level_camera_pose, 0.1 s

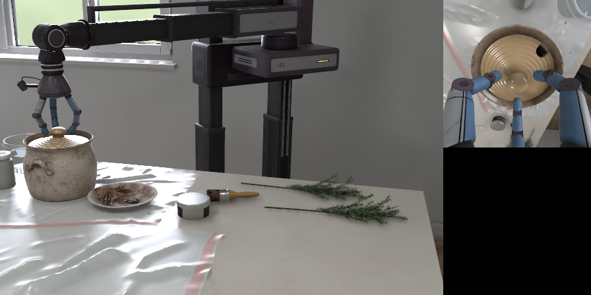R -452 407 1515, 0 100 0, 60 0 80, 62, tips 0 -39 147, 34 20 146, -33 20 146. Camera 1506, 0 29 96, 100 0 0
R387602629500600500560500580062t500500500i500500500m500500500

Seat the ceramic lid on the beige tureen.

R387595629500600500560500580062
